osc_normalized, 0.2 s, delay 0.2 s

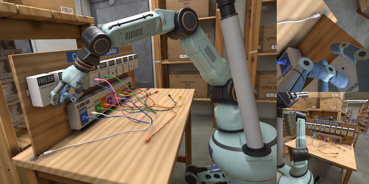R 523 428 188, 58 16 -80, 77 21 60, 34, tips 0 29 102, 20 12 147, -20 12 147. Base. Camera 43 893 371, 37 -89 -26, -93 -36 -8

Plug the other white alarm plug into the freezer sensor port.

[0.062, 0.000, -0.248, 0.010, -0.025, 0.177, 0.53, 0.000, 0.000, 0.000, 0.000, 0.000, 0.000, 0.000, 0.000, 0.000, 0.000, 0.000, 0.000]
